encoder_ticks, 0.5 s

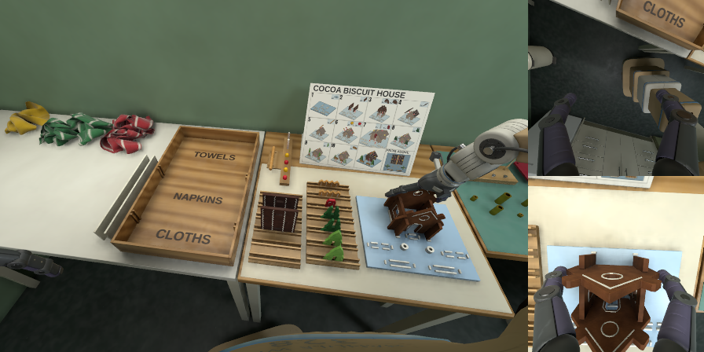R joints 88 71 -126 79 -39 -2 -147, 376 -587 84, 25 -9 -96, -38 -93 -1, 126, tips 0 -80 143, 0 70 145. L joints 139 51 -129 133 -72 22 -105, 292 328 313, 0 0 -100, 0 -100 0, 121, tips 0 69 146, 0 -69 147. Torso joints 659. Base. Camera 90 -22 673, 63 -17 -76, -26 -97 0
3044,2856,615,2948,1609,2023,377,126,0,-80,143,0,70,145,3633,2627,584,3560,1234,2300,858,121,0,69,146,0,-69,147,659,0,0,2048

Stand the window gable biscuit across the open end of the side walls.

3015,2842,613,2929,1638,2029,381,118,0,-76,145,0,64,147,3633,2627,584,3560,1234,2300,858,120,0,69,146,0,-68,146,659,0,0,2048
